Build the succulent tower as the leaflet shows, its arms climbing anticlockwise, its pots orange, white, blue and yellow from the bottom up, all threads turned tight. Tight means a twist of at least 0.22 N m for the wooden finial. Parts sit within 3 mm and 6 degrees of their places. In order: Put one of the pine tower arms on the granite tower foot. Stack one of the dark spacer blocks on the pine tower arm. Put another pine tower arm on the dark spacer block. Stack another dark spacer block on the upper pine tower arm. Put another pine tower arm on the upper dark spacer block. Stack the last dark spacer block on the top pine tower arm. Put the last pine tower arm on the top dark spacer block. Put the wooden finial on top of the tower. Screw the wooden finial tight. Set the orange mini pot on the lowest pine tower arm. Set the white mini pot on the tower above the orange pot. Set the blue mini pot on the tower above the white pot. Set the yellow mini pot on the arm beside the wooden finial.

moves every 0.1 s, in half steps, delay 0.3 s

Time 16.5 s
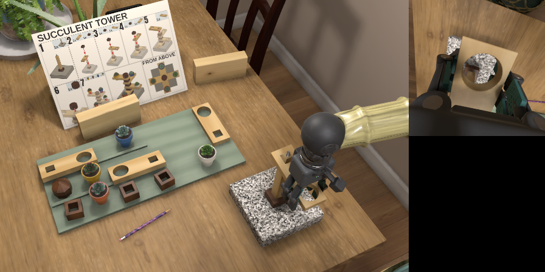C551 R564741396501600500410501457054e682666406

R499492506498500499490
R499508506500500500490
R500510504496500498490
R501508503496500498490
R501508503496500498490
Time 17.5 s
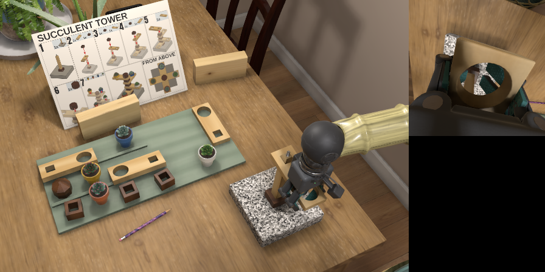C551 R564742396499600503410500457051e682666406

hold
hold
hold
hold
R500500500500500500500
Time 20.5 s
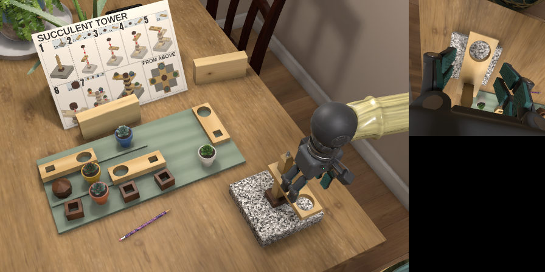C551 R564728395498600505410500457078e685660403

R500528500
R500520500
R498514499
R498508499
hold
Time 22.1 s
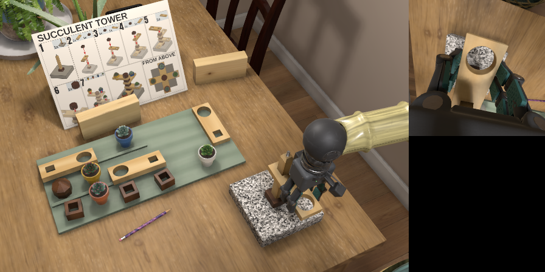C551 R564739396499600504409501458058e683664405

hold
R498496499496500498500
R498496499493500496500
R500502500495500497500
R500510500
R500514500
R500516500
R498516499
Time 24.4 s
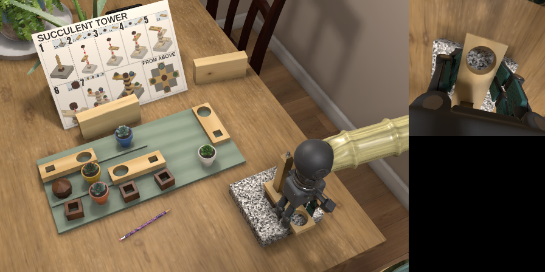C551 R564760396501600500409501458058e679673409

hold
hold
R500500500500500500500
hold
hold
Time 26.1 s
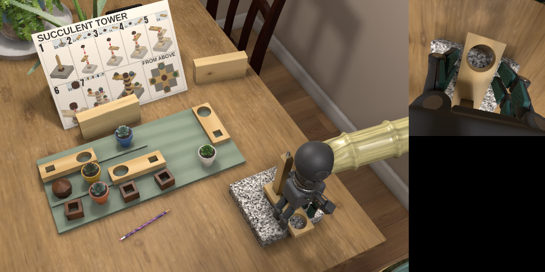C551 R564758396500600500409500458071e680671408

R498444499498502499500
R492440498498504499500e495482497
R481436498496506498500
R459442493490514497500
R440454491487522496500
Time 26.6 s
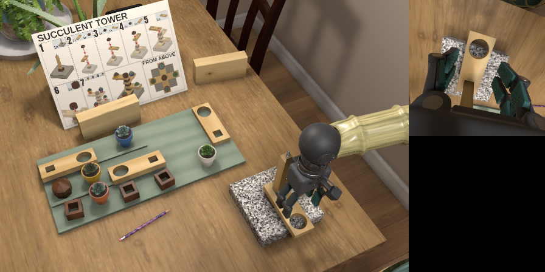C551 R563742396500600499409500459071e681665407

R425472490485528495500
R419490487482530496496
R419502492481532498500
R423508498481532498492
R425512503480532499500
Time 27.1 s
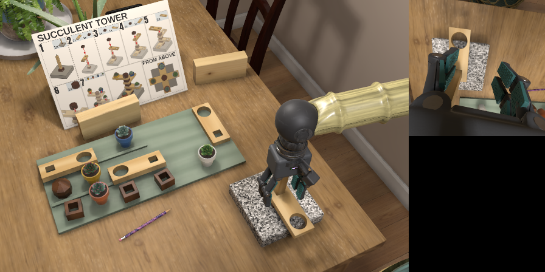C551 R547731393502599487402500479070e664657414

R427514509482532500494e445522522
R430516517483532503500
R432520520482532505496
R432522525482534505500
R435524528482534505500
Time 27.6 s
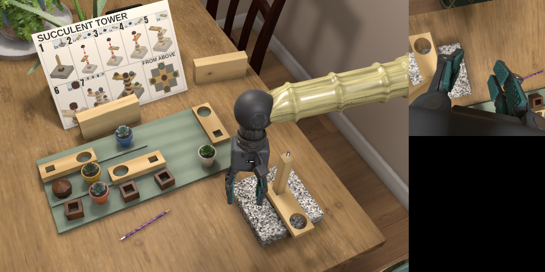C551 R526734395498595470400500510056e646659420

R438526532481532506500
R439526535482532509500
R440530540484534510500
R442534545486534511500
R446536552486532511500
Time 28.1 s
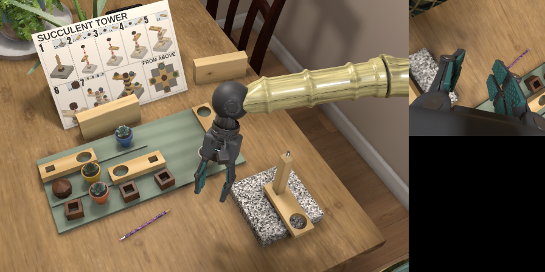C551 R508741403482588457408501540052e636668424

R448538557487532514500
R450542562487534514500
R452544566487534514500
R456544568489532514500
R460542565489530513500
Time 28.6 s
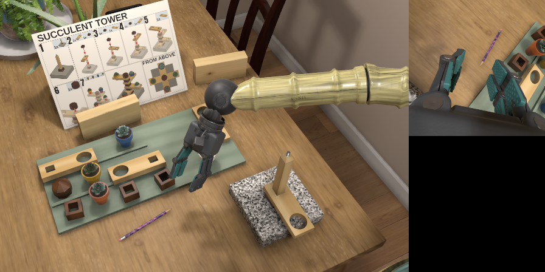C551 R493751417460579454425501566052e632680426

R470532552492526512500
R481524535496518509500
R491514518
hold
R500500500502502501500
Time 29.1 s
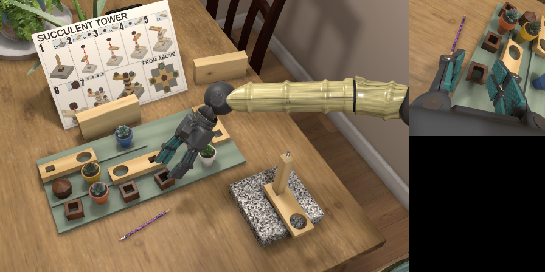C551 R483760432442570458442502582052e629692427

R502498501500502500500
hold
R498502499
R493516492502502501500
R488530488503504504500
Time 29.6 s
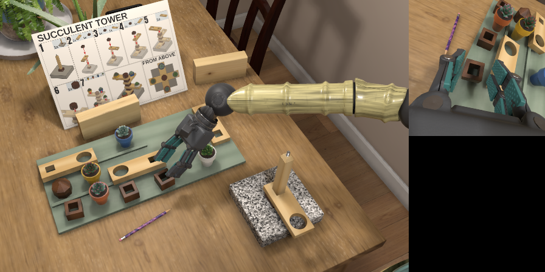C551 R483761433441570459444502583052e630692427

R492536489
R497536496
R500530500
R498520499
R498510499
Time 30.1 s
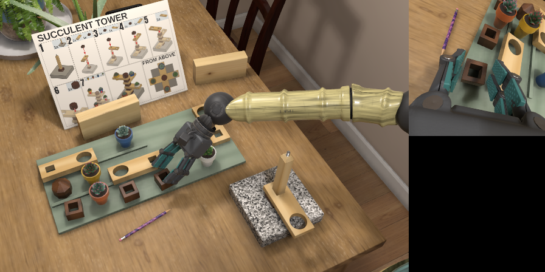C551 R481768431440569461445500584052e629696427

hold
hold
R500500500500500500460
R500500500500500500460
R501500498500500500460
R501500498500500500490
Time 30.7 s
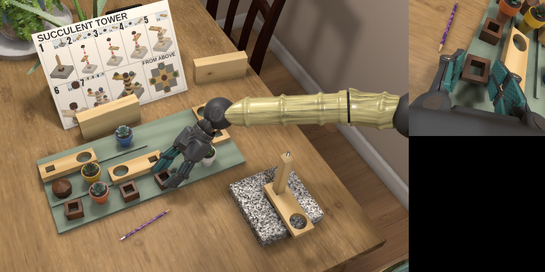C551 R481771431440569461445500584052e628698427

R500500500500500500490
R500500500500500500490
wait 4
R498480499
R501458498
R506442496
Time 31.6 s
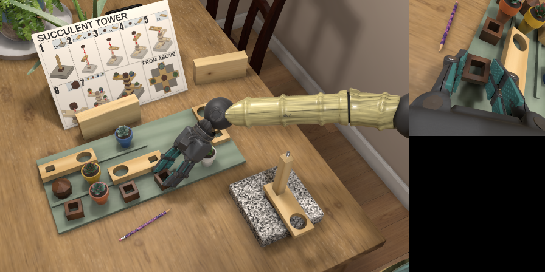C551 R481771431439569461445500584044e628698427

R514436494
R533428492500502500500e542452496
R552424485
R562422481498502499500
R565428481498504499500
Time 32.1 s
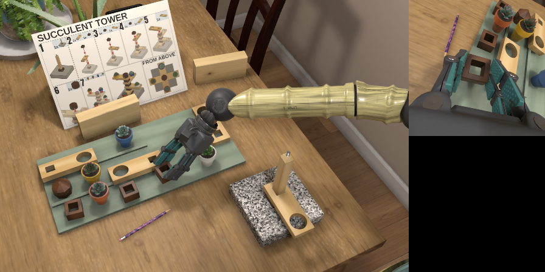C551 R484758430439569461446499584044e634689426

R567428481
R570430481498502499500
R572432480498504499500
R573434478
R576438477500502500500
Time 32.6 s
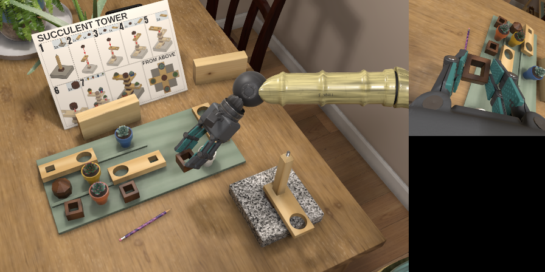C551 R501737425438569463449499586044e655677421

R578440478500504500500
R579442479498504499500
R582444478498504499500
R583450476498504499500
R586456475498504499500
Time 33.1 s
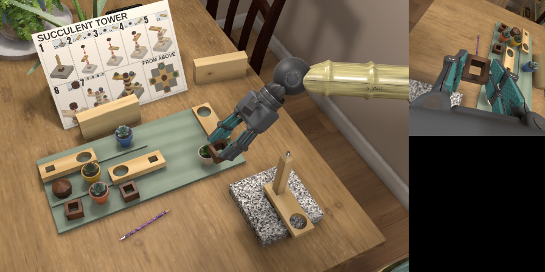C551 R522720420436569467453499588044e677671410

R583462476
R575468479500502500500
R556476485
R537486489498502499500
R518494495
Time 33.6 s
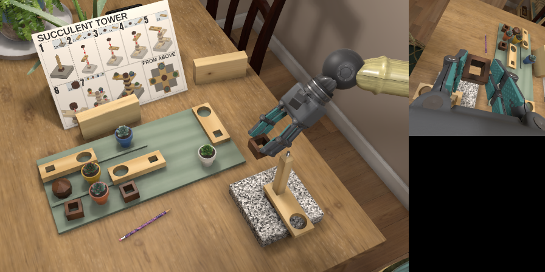C551 R545708413435569469457499590044e699672395

hold
hold
hold
hold
hold
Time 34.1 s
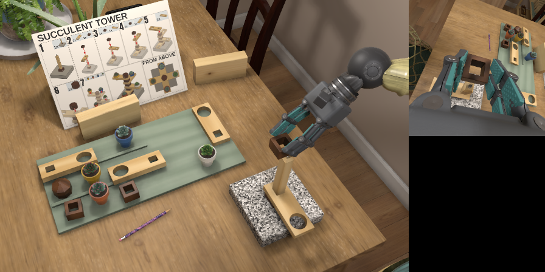C551 R552705411434569469458500591044e703673391

hold
R496498498
hold
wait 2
R519510507
R534520517499502497500
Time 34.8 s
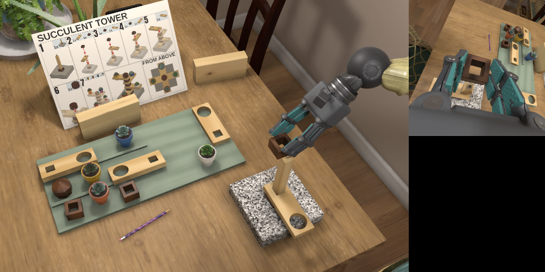C551 R552705411435569469458500591044e703673392

R531528515
R516536508
R505532503
R500524500
R500522500
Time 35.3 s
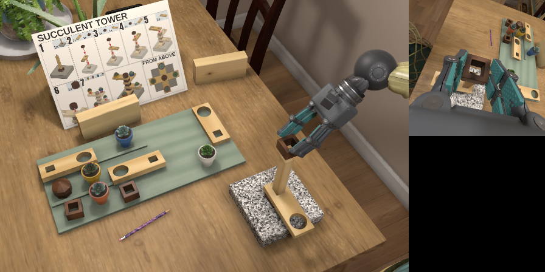C551 R558711414435569469458501591044e707676388

R500524500
R498532499
R500544500
R500558500
R500574500
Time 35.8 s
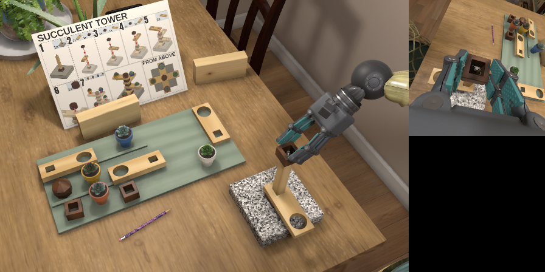C551 R558719414435569469458501591044e707677388

R502580501
R501580503
R501578503
R501572503
R501556503
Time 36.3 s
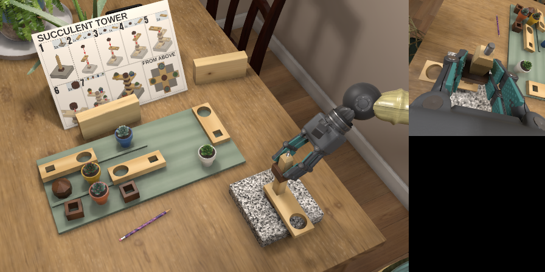C551 R558738414435569469458501591044e706682390

R501536503e499516502
R501524503
R501516503
R501508503
hold
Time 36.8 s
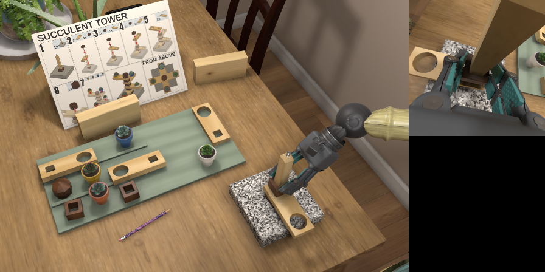C551 R558752414435569469458501591044e705686391

hold
R500500500500500500500
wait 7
R498500499500500500513
hold
hold
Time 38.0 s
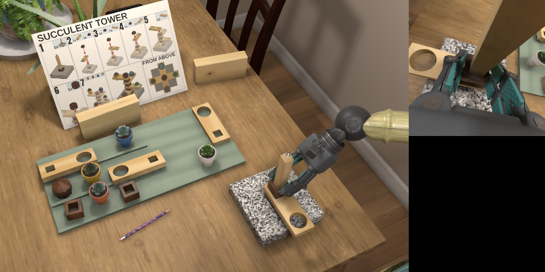C551 R558753414435569469458501591044e705686391

hold
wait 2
R507478504
R520460510501500498500
R541458520
R558468531
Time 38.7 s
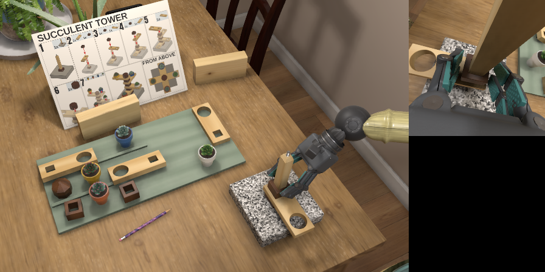C551 R558752414435569469458501591057e706686390

R553474542498500499500
R531476551
R489480564
R452482570499500497500
R428486574497500496500
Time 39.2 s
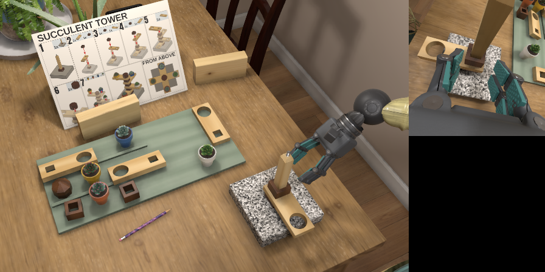C551 R570743422435570469458501591057e711685384

R420488572
R417488571499500497500
R413488569499500497503
R409490564
R407492559499500497504
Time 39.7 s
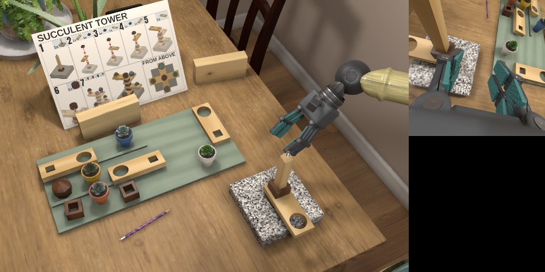C551 R555739442436570467458504591057e691680402

R403494553
R399496547499502497505
R396498540
R393498532501500498505
R392502525499500497500
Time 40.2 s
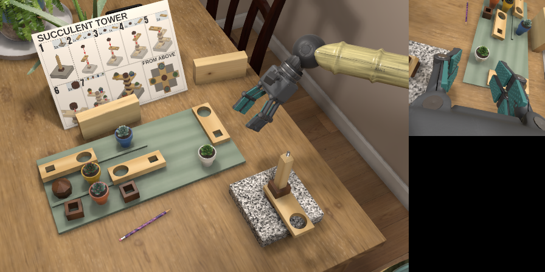C551 R531737459439571465457507590065e664677417

R390502520
R387504516499502497500
R387506512499502497504
R388508506
R389508499498500499500
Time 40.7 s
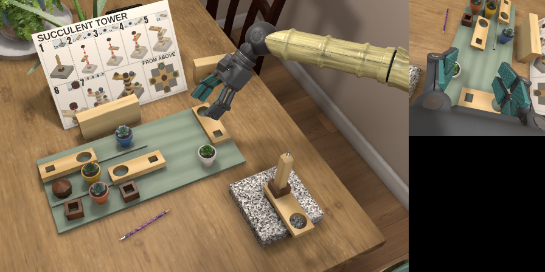C551 R502737468440572464457510590073e633678426

R389508495
R387510490499502497500
R389512481
R391514473501500498500
R394516466499500497500
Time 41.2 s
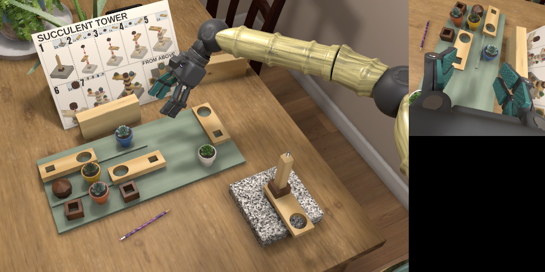C551 R471739469442572462457513589077e602681427

R397518461
R399520455e409510476
R400518449499502497500e408506469
R402518446
R404520446500500500500
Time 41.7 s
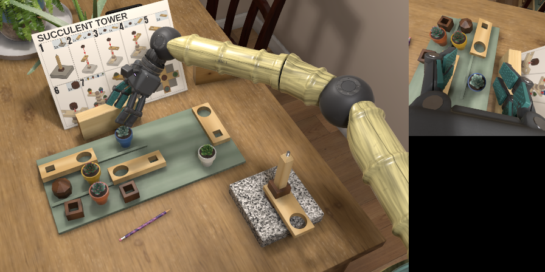C551 R443743461444573460457515589077e574685421

R408522446498500499500
R414526449
R434542461
R460556476
R484556492500500500500
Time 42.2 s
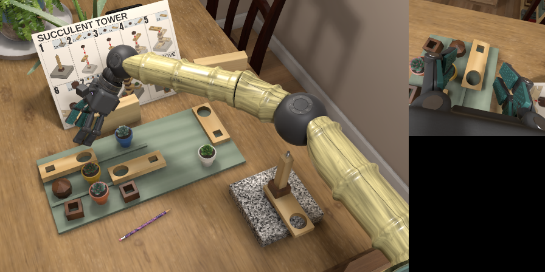C551 R417748447446573459457518588077e549691410

R496542500
R498522499
hold
hold
hold
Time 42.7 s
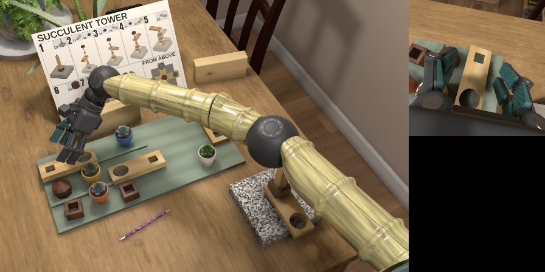C551 R409761443446573458457518588077e542699405

hold
R501500498
R497508496
R490522493497502496500
R486532491495502496500
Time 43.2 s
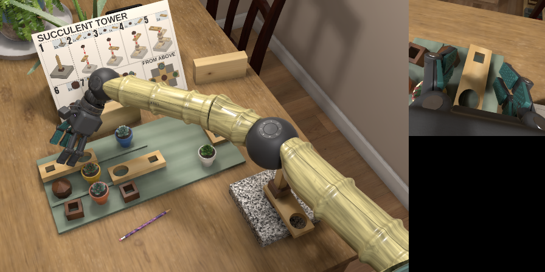C551 R409761443446573459457518588077e542698405

R487532494
R495526497
R500520500
R500514500500500500500
hold
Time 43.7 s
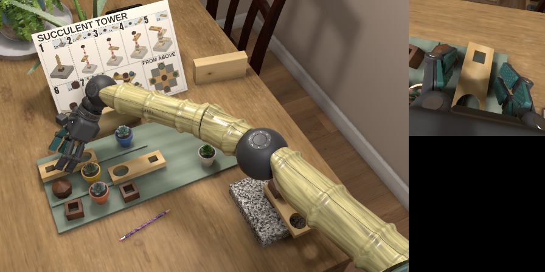C551 R407768442447573458458521588077e536704400

hold
R502498501500500500460
R500498500500500500460
R500500500500500500460
R500500500500500500490
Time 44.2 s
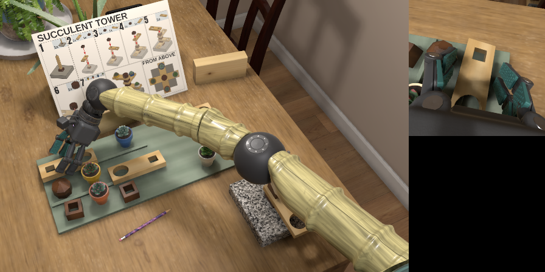C551 R407770441447573457458521588071e535705400

R500500500500500500490
R500500500500500500490
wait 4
R501478498
R501456498
R501442498
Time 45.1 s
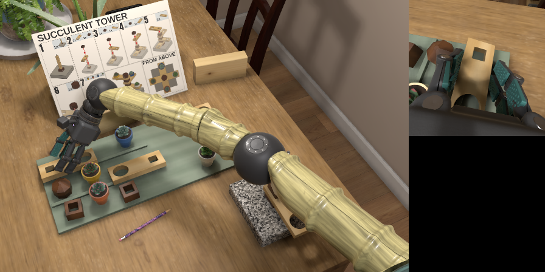C551 R407770442447573457458521588057e535705399

R500442496
R504438495
R512436493
R523430485
R536432473502500501500
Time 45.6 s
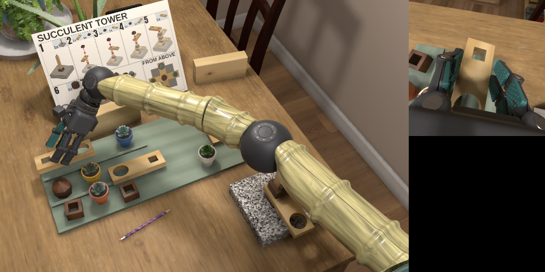C551 R407756441447573458458521588057e540696404

R552436461
R568442451501498503500e607434550
R575448446501498503500
R579452443502498501500
R583456445502498501500
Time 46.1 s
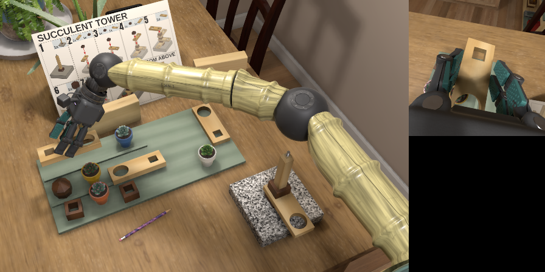C551 R418738433446574460459518589057e562680416

R587458449502498501500
R590460453502498501500
R591460455502498501500
R593462461502498501500e598452503
R595464464504500502500e598454499
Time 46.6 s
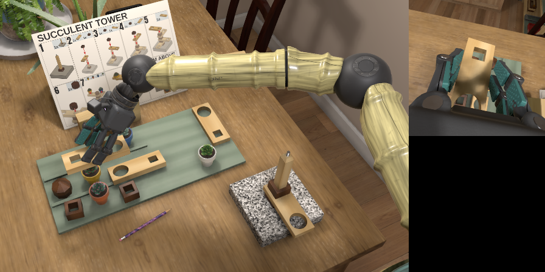C551 R441726418444574462458514590057e591665423

R598466468e600462495
R599468470502498501500e599472493
R599468475504498502500
R603470477504498500500
R604472479503498499500
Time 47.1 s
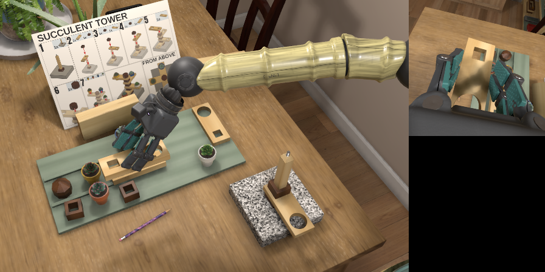C551 R468716408442574465458510590057e619653422

R604474484502500501500
R605478491504500502500
R606480496504498500500
R606482501503498499500
R605484504502500501500
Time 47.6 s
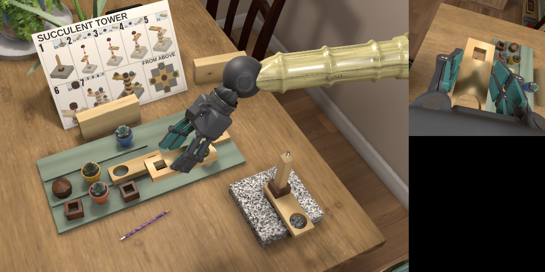C551 R496708403441574468459506591057e649650416

R606486507504500502500
R606488511504498500500
R600490513503498499500
R591492513503500499500
R571494510503500499500
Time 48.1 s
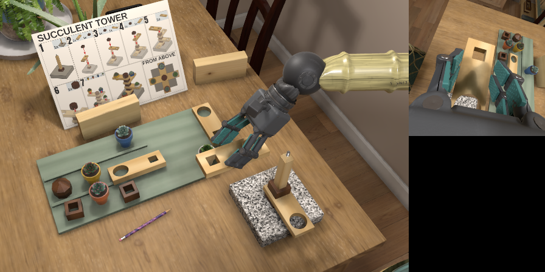C551 R525704404439574471458502591057e679656405

R546496507
R520498505
R505500503
R500500500
hold
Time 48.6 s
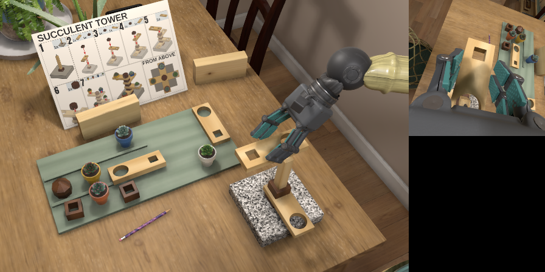C551 R542702406439574472458500591057e694661397

R502500501
R518502509502500501500
R536504518
R550506525
R555510529
R557510530500498500500
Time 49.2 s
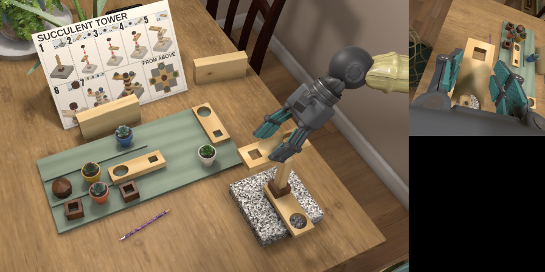C551 R545703408439575472458499591057e698663394

R558510528
R550514525500500500500
R538518518
R520524510
R507528504
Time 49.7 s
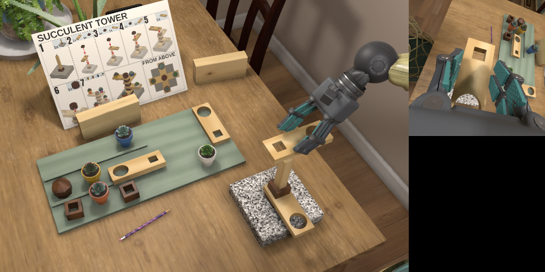C551 R560706415439574472457499590057e708671386

R500526500
R498522499
R498520499
R500518500
R500516500
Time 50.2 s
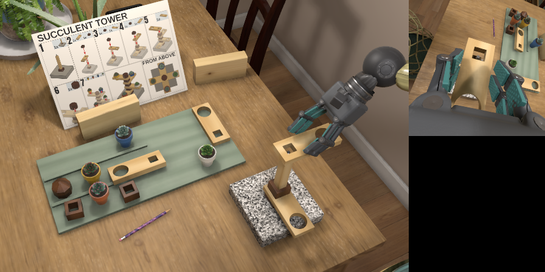C551 R565712417439574472457499591057e709673385

R498514499
R498508499
hold
hold
R498524499
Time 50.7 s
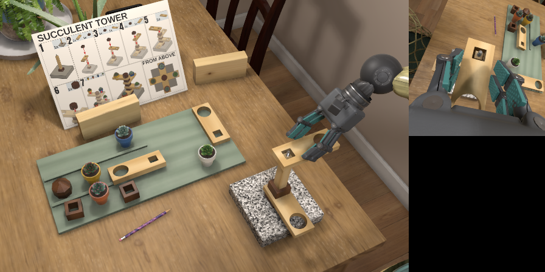C551 R565717417439574472458499591057e710674385

R498550499
R500568500
R500576500
R498576499
R498570499
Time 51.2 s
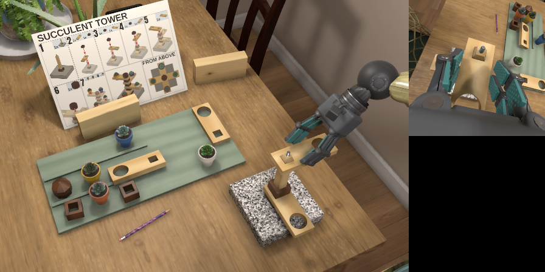C551 R565725417439574472457499591057e709676385

R498552499
R498534499
R498522499
R498516499
R500508500
